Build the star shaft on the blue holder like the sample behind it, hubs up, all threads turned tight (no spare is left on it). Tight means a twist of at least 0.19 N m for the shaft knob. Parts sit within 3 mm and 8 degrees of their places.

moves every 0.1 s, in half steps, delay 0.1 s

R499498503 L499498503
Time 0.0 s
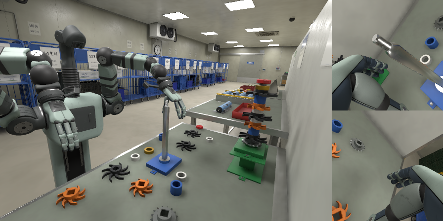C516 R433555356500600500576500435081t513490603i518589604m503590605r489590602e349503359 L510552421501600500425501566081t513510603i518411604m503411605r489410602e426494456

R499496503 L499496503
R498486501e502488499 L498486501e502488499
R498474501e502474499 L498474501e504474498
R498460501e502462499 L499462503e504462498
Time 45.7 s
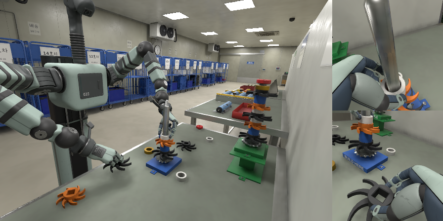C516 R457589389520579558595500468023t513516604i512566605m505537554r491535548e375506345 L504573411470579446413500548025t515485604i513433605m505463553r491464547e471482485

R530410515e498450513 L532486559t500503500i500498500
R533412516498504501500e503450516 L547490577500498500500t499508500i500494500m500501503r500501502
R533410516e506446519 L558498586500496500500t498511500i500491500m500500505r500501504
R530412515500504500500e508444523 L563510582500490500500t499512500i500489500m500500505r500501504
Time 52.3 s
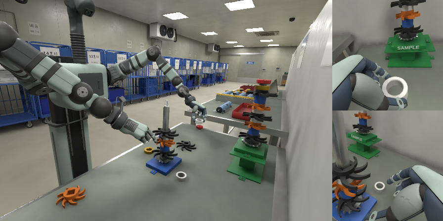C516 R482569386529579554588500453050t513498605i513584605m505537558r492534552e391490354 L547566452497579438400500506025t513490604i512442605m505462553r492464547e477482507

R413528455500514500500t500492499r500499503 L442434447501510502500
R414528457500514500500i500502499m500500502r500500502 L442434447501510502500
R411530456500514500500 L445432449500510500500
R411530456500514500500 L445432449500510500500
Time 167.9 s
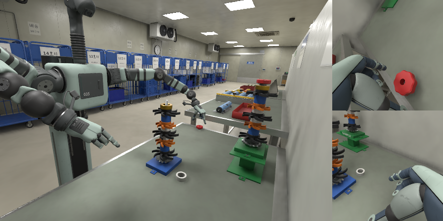C516 R457559362527579555590500456061t513489603i513589604m505537562r492534555e362484353 L563596525499600500424499565061t513511603i513411604m505463562r492467555e485517533

hold
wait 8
L498498501
hold
hold
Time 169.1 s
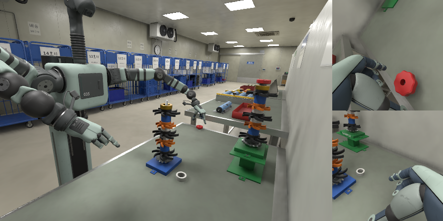C516 R457559362527579555590500456061t513489603i513589604m505537562r492534555e362484353 L563595525499600500424500565061t513511603i513411604m505463562r492467555e485517533

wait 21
L496496499499500498500
hold
L497498499
hold
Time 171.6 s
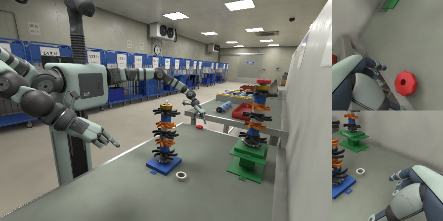C516 R457559362527579555590500456061t513489603i513589604m505537562r492534555e362484353 L563595525500600500424500565061t513511603i513411604m505463562r492467555e485516533

hold
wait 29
L496496501500502500500
hold
hold
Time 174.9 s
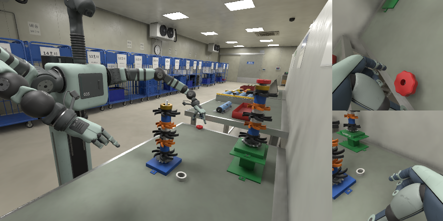C516 R457559362527579555590500456061t513489603i513589604m505537562r492534555e362484353 L563595525500600500425500566061t513511603i513411604m505463562r492467555e485517534

L497498499
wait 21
L496498499502500499500
hold
hold
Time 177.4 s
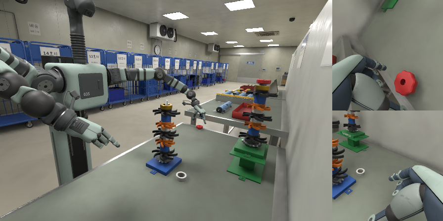C516 R457559362527579555590500456061t513489603i513589604m505537562r492534555e362484353 L563595525500600500425500566061t513511603i513411604m505463562r492467555e485516533

L498498501
hold
hold
hold
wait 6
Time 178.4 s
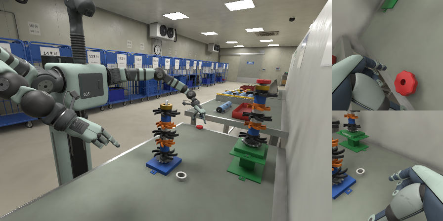C516 R457559362527579555590500456061t513489603i513589604m505537562r492534555e362484353 L563595525500600500425500566061t513511603i513411604m505463562r492467555e485516533

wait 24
L496498499498498501500
hold
L498498501500500500500
hold
hold
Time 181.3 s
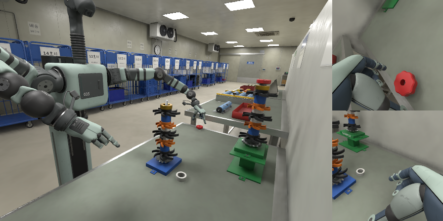C516 R457559362527579555590500456061t513489603i513589604m505537562r492534555e362484353 L563595525500600500424500565061t513511603i513411604m505463562r492467555e485516533

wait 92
L497498499499500498500
hold
hold
hold
hold
hold
hold
hold
hold
hold
hold
hold
L496498501
hold
hold
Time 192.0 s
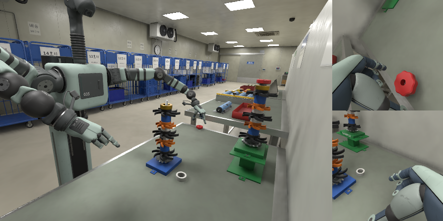C516 R457559362527579555590500456061t513489603i513589604m505537562r492534555e362484353 L563595525500600500424501565061t513511603i513411604m505463562r492467555e485516533

hold
hold
hold
hold
hold
hold
hold
hold
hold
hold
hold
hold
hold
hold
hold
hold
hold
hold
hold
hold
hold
L497498499
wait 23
L496498501501500502500
hold
hold
hold
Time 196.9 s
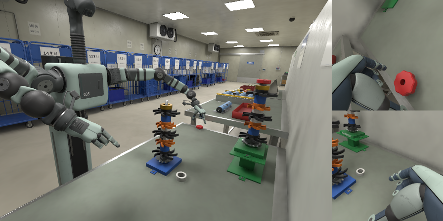C516 R457559362527579555590500456061t513489603i513589604m505537562r492534555e362484353 L563595525499600500424500565061t513511603i513411604m505463562r492467555e485516533

L497498499
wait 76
L500504494501488497500t500493502i500501501
L500512487502474499500t500490501i500504501
L499516485500468500500t500487501i500508501
L500520487500468500500t500488500i500510501
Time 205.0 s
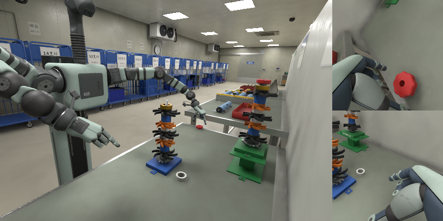C516 R457559363527579555590500456061t513489603i513589604m505537562r492534555e362484353 L563597523500600500417500555052t513503604i513414605m505463562r492467555e486512529

L500522494502468499500t500489500i500510500
L499524496502468499500t500489500i500510500
L497520499500468500500t500494500i500511500
L497514499500470500500t500496500i500511500
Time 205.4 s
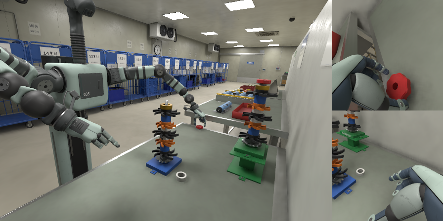C516 R457559362527579555590500456061t513489603i513589604m505537562r492534555e362484353 L563603522500600501406500534032t513490604i513427605m505463562r492467555e487511524

L498506501500482500500t500497500i500505500
Lt500499500i500502500
Lt500492499i500507499m500500499r500499499
Lt501486498i501513498m500500497r500500497
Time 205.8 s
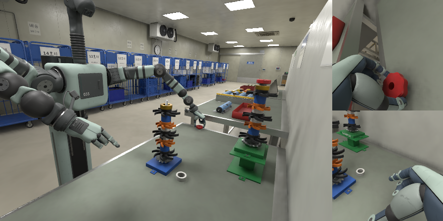C516 R457559362527579555590500456061t513489603i513589604m505537562r492534555e362484353 L564604522500600500403500523028t513489604i513432605m505463562r492466555e487510522

Lt501484498i501515498
Lt501483497i502516498m500500497r500500498
Lm500500497r500500498
L497494499r500500498
L494468496m500500497r500500498
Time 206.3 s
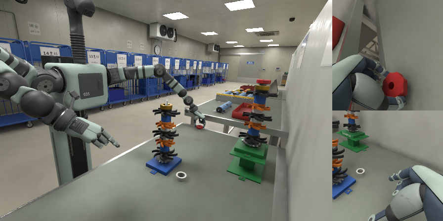C516 R457559362527579555590500456061t513489603i513589604m505537562r492534555e362484353 L563604522500600500403500523027t513487604i513433605m505463558r492466552e487510522

L492440488
L480426465m500500498r500500498
L467426444500504500500m500500498
L461432427500508500500
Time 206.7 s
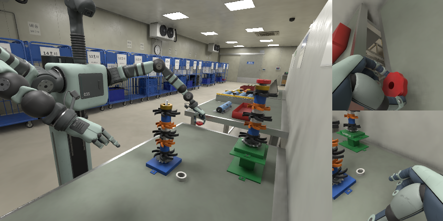C516 R457559363527579555590500456061t513489603i513589604m505537562r492534555e362484353 L561592517500600500403500524027t513487604i513432605m505463555r492466550e484495519

L457442422502508499500m500499498r500499498
L456446420500508500500
L455446422500510500500
L455446422500510500500
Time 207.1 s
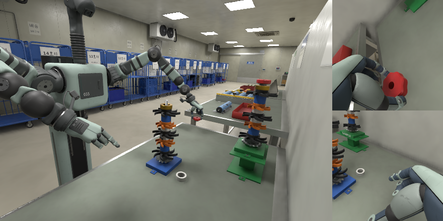C516 R457560362527579555590500456061t513489603i513589604m505537562r492534555e362484353 L552579499500600500405500530027t513487604i513432605m505462553r492465548e476481509

L455446420500510500500r500499499
L456444420500510500500
L456444420501510502500
L455446422501510502500
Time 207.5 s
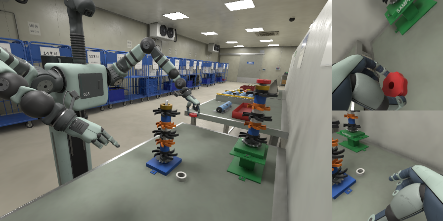C516 R457560362527579555590500456061t513489603i513589604m505537562r492534555e362484353 L542568482501600501407500537027t513487604i513432605m505462553r492464547e467471500

L455448422498510501500
L457446422498510501500
L457446422500508500500
L457444422500508500500
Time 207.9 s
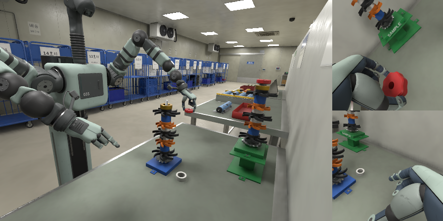C516 R457560362527579555590500456061t513489603i513589604m505537562r492534555e362484353 L533556465500600500410500543027t513487604i513432605m505462553r492464547e457464493

L455446422500510500500
L455446422500510500500
L458446423500510500500
L458446423498510501500e460492469
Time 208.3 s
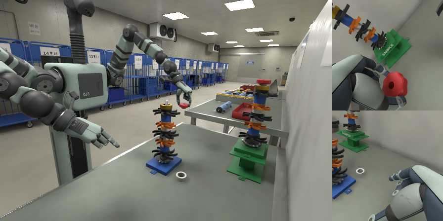C516 R457560362527579555590500456061t513489603i513589604m505537562r492534555e362484353 L523545447500600501413500550027t513487604i513432605m505462553r492464547e446460487

L458446423498508501500e463494470
L457446422500508500500e473496484
L457446422500510500500e484498491
L457450422500510500500e491500491
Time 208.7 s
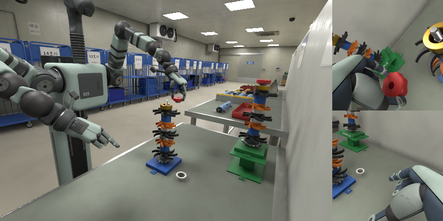C516 R457560362527579555590500456061t513489603i513589604m505537562r492534555e362484353 L514533429500600501417500555027t513487604i513432605m505462553r492464547e439458483

L457456422498510501500e496504487
L460472429498508501500e503510484
L466490442500506500500e509512484
L481498468500504500500e511510490
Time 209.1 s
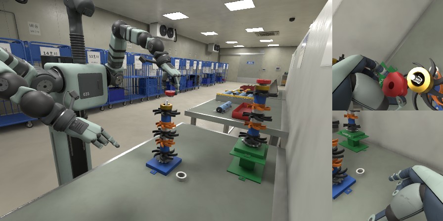C516 R457560362527579555590500456061t513489603i513589604m505537562r492534555e362484353 L505526412500600500420500561027t513487604i513432605m505462553r492464547e439459480

L493498492
hold
L499498504
L499500503
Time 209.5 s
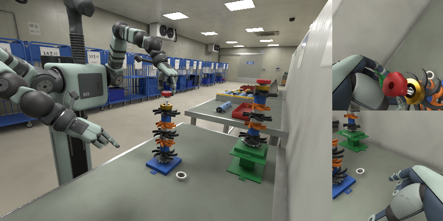C516 R457560362527579555590500456061t513489603i513589604m505537562r492534555e362484353 L504526410500600500421500562027t513487604i513432605m505462553r492464547e439460480

L497508503
L497516505
L497518505t502484498r500499500
L499516504
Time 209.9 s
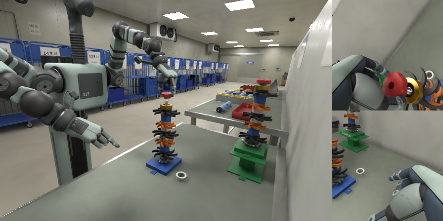C516 R457560362527579555590500456061t513489603i513589604m505537562r492534555e362484353 L504528410500600500421500562027t513487604i513432605m505462553r492464547e440460480

L499514504
L499512503500506500500e518504503
L499506503500530500500e537504522
L499500503500554500500
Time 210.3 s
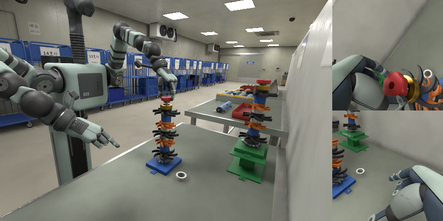C516 R457560362527579555590500456061t513489603i513589604m505537562r492534555e362483353 L504531410500600501424500565027t514487605i513433605m505462553r492463547e443460482

L499500503498568501500
L499500503498570501500
L499500503498570501500
L498500501500570500500
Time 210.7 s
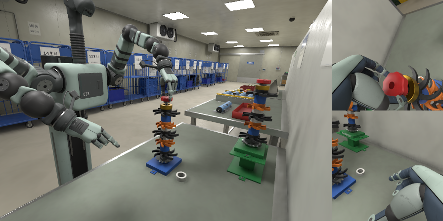C516 R457560362527579555590500456061t513489603i513589604m505537562r492534555e362484353 L504531410500600500463500593027t515487605i513433605m505462553r492463547e454464488

L496500501501572502500
L496500501499566503500
L499500503498540501500
Lt499484497
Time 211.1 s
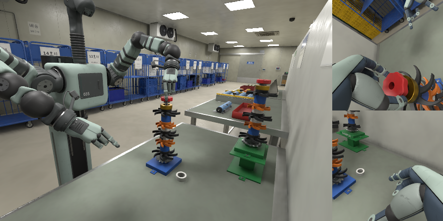C516 R457560362527579555590500456061t513489603i513589604m505537562r492534555e362484353 L504531410500600500512500599027t515488605i513433605m505462553r492463547e464471488

hold
hold
L499502503t500487498i501512498
Lt500496500i500504500
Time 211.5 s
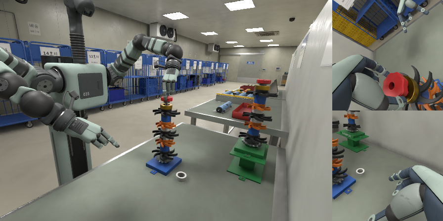C516 R457560362527579555590500456061t513489603i513589604m505537562r492534555e362484353 L504531410500600500514500599028t513488605i513433605m505462553r492463547e464472488

L499502503t501500500i500499500
L499502503500496500500t501501500
L499502503500472500500
L499502503500444500500t500501500i500499500
L497498503499432498500t500502500i500497500
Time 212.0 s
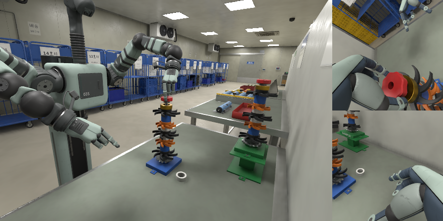C516 R457560362527579555590500456061t513489603i513589604m505537562r492534555e362484353 L504532410500600500499500600031t514490605i513431605m505462553r492463547e460467489

L497498503501430497500t501507500i500493500m500501503r500501502
L499498504502432499500t500509500i500490500m500500505r500502505
L499498504500432500500t500511500i500489500m500500505r500502506
L501500502499430498500t499510500i500490500m500500505r500502506
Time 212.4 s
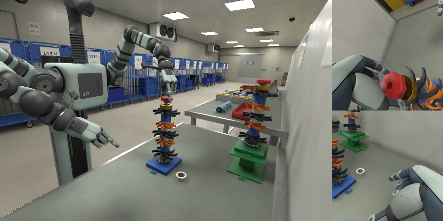C516 R457560362527579555590500456061t513489603i513589604m505537562r492534555e362484353 L504532410500600501450499586042t514497605i513423605m505463556r492465550e448461485

L499498503501436497500t499510499i500490499m500501504r500501504
L499496503500458500500t499508498m500501504
L501496502r500500501
L501498502r500500501
